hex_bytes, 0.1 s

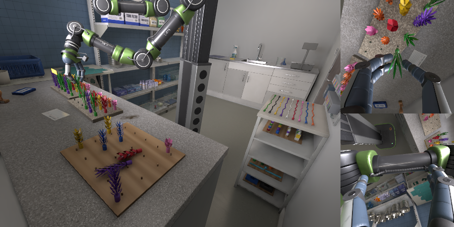R -243 -226 1255, 0 100 0, -91 0 -42, 126, tips 0 -75 146, 12 74 147, -12 74 147. L -476 244 821, 0 100 4, -21 3 -98, 18, tips 0 18 145, 12 -17 146, -12 -16 146. Base. Camera 1324, 3 45 89, 100 -6 0

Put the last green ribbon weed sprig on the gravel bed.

8008008008008008000008008008008008008008008008007FD7FE80B800800800F92800800800800800800800800800800800800
